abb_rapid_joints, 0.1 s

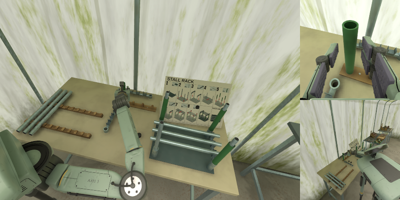R joints 62 94 -77 124 -103 35 25, 766 165 157, 61 68 -41, 75 -67 0, 43. Torso joints 569. Base. Camera 312 -408 781, 57 44 -70, 67 -74 9
MoveAbsJ [62.3,93.9,-77.4,123.8,-102.7,35.5,25.0], vmax, fine, tool0;
g_MoveTo 43.0;
Set_torso [569.4];
Set_base [0.0,0.0,0.0];

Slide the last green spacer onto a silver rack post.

MoveAbsJ [59.5,93.4,-78.6,121.7,-104.3,35.2,25.8], vmax, fine, tool0;
